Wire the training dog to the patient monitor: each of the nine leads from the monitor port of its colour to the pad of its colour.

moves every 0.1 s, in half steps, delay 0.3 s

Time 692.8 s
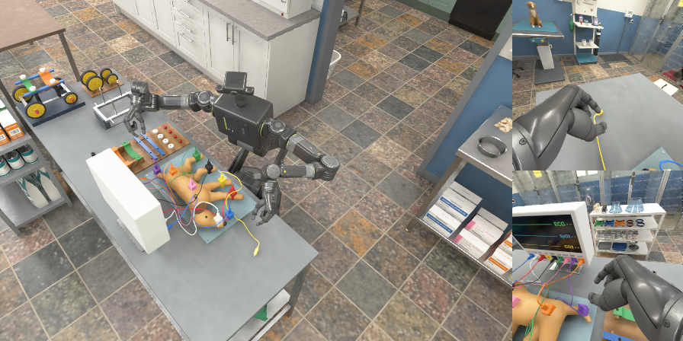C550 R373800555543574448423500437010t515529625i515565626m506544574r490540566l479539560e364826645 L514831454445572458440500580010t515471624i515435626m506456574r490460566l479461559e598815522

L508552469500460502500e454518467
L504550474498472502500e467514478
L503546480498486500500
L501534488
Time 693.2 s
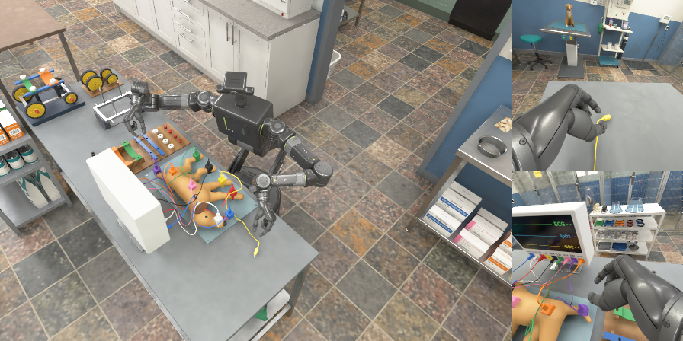C550 R373800555543574448423500437010t515529625i515565626m506544574r490540566l479539560e364826645 L517842447459571443419500559010t515471624i515435626m506456574r490460566l479461559e590819515

L500520494500498500500
hold
hold
L500498502
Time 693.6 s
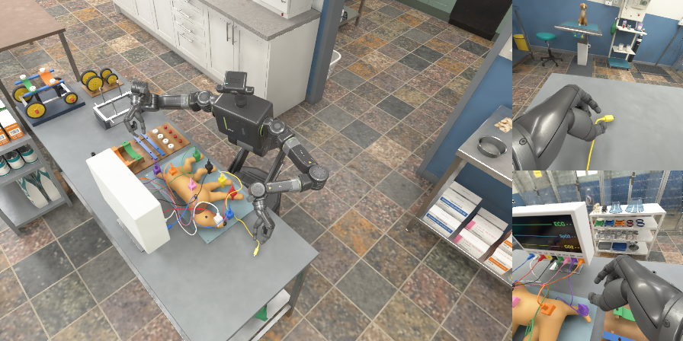C550 R373800555543574448423500437010t515529625i515565626m506544574r490540566l479539560e364826645 L517850443464571439414500551010t515471624i515435626m506456574r490460566l479461559e586822512

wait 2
L497500488514496493500
L494502474527490486500
L490506469533488484500
L490512471533488484500
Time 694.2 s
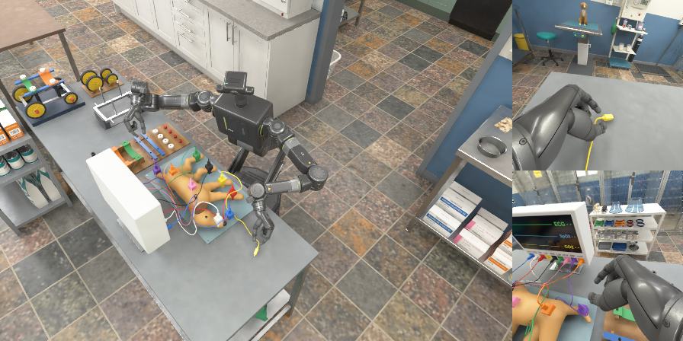C550 R373800555543574448423500437010t515529625i515565626m506544574r490540566l479539560e364826645 L517851442465571439414500550010t515471624i515435626m506456574r490460566l479461559e585822512

L495520478527490486500
L497524486519492489500
L500522496
L502516500
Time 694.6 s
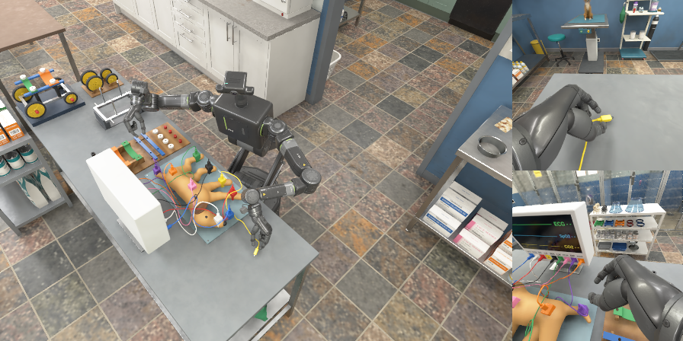C550 R373800555543574448423500437010t515529625i515565626m506544574r490540566l479539560e364826645 L515854437476585453410499544010t515471624i515435626m506456574r490460566l479461559e574822506

hold
hold
hold
L500496500t500498500i500504500
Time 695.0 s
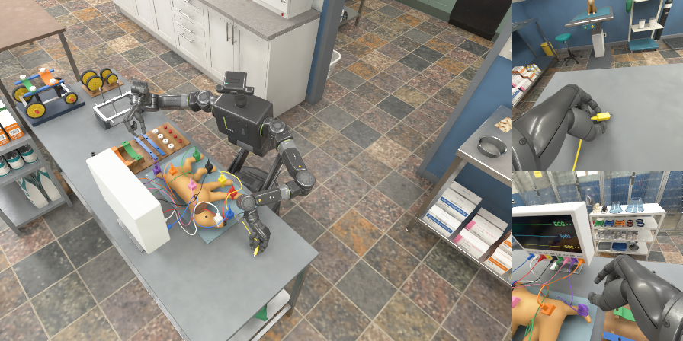C550 R373800555543574448423500437010t515529625i515565626m506544574r490540566l479539560e364826645 L515858436482590460409500541010t515471624i515435626m506456574r490460566l479461559e569823504

L500494500t500495500i501506500
Li501506500
Lt500496500i501506500
Lt500498500i500503500
L502494502t501492497i501510496m500500499r500500499
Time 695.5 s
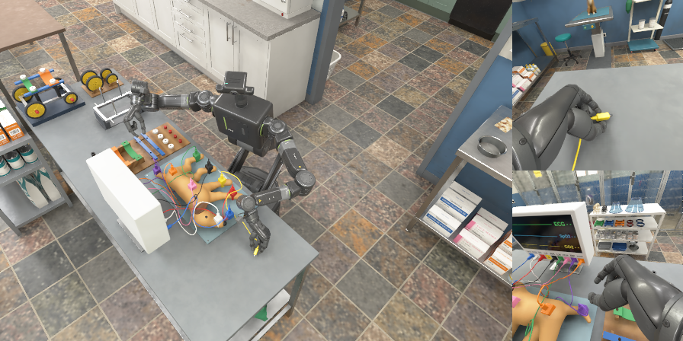C550 R373800555543574448423500437010t515529625i515565626m506544574r490540566l479539560e364826645 L515859436482590460409500541006t515469624i516439626m506456574r490460566l479461559e569823504

L502478502t502482493i503518492m500500497r500500497l500500497e498486496
L500456502t503475489i505524488l501500497
L498430502498502502500m500500497r500500497
L496410504496504504500m500500497r500500497l501499498
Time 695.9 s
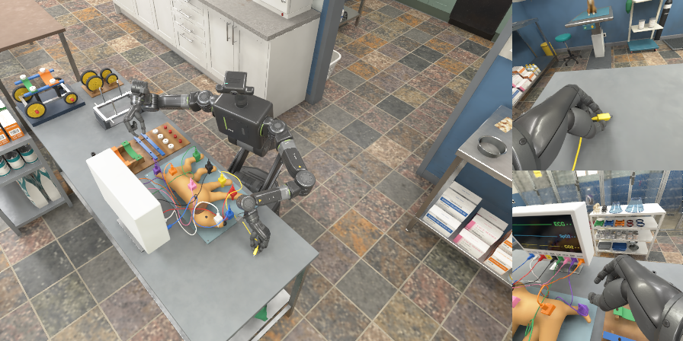C550 R373800555543574448423500437010t515529625i515565626m506544574r490540566l479539560e364826645 L515858436482590460409500541002t515467624i516442626m506456574r490460566l479461559e569823504

L492394507492508507500m500500497l501499498
L487386511491510509500m500500497r500500497l500500498e500460500
L479384513491510509500m500500497l500500498e494456498
L471384516491510509500t502476491m500500497r500499497l500500498e482456495
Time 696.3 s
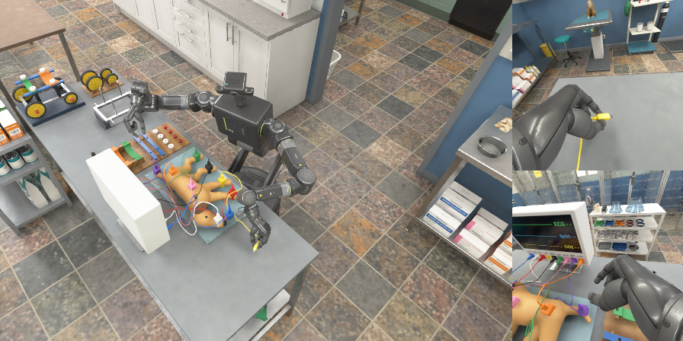C550 R373800555543574448423500437010t515529625i515565626m506544574r490540566l479539560e364826645 L515846436480589459409499542000t515465624i516443625m506456570r490460562l479460556e569818503

L463390518490510507500e474460494
L457388519489510509500m500500497l500499498e470458494
L455394523489510509500
L453396523489510509500t504476490m500499498r499499499
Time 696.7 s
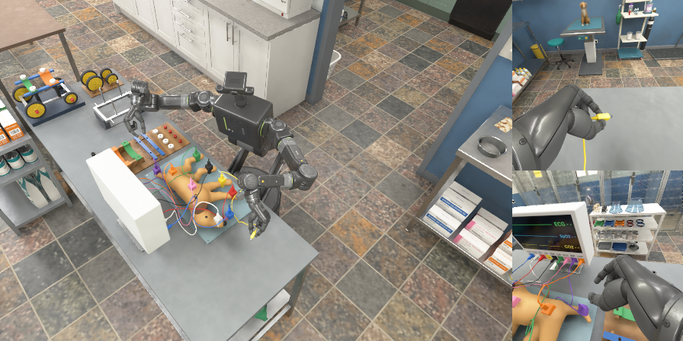C550 R373800555543574448423500436010t515529625i515565626m506544574r490540566l479539560e364826645 L510824438473585455412497548000t515465624i516443625m507456566r490460559l479460553e568810503

L451394523489512509500
L449394523491512509500
L450396525491510509500r500498499l500499500e452446503
L450396525489510509500e454442507
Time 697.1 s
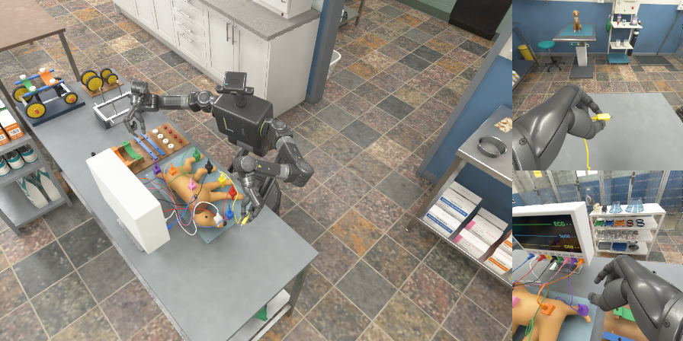C550 R373800555543574448423500437010t515529625i515565626m506544574r490540566l479539560e364826645 L501802442465580451416496555001t514465624i516444625m507455563r490459557l478459551e561802502

L449396523489510509500
L449398523491510509500
L448398525489512509500
L442404528489512509500
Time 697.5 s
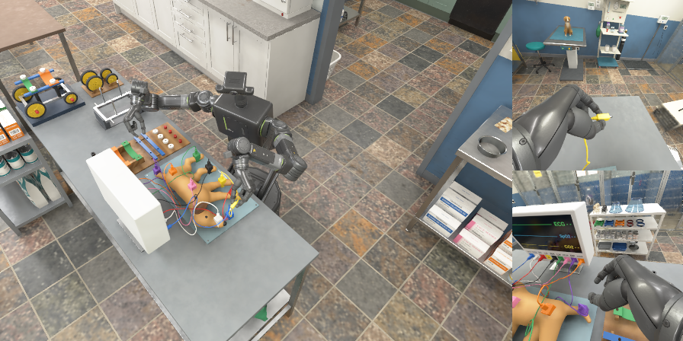C550 R373800555543574448423500436010t515529625i515565626m506544574r490540566l479539560e364826645 L491784445457575449420496560001t515465624i516444625m507455563r490457556l478458551e552791502

L430424535489510509500e445454522
L424444539490510507500
L446470528492506505500
L479486511
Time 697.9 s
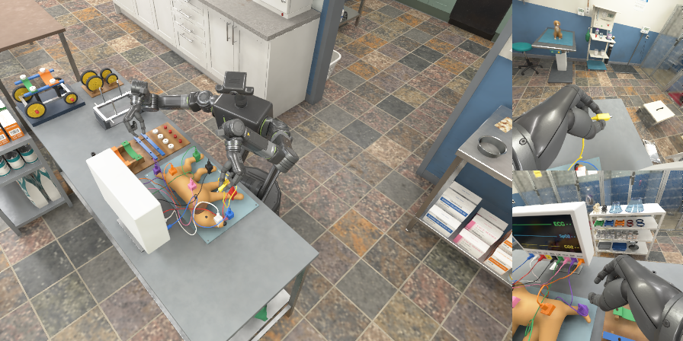C550 R373800555543574448423500437010t515529625i515565626m506544574r490540566l479539560e364826645 L478761451448568448426496567001t515465624i516444625m507455563r490457556l478458551e541781505

L502498502
hold
hold
hold
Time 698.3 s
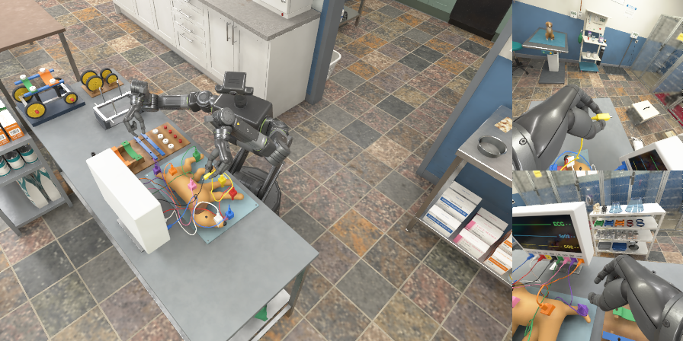C550 R372800555543574448423500437010t515529625i515565626m506544574r490540566l479539560e364826645 L467754456444563447429497571001t515465624i516444625m507455563r490457556l478458551e533776508

L465516520496504504500
L430538539493508508500
L417562545489510509500
L424576541489510509500e481548481
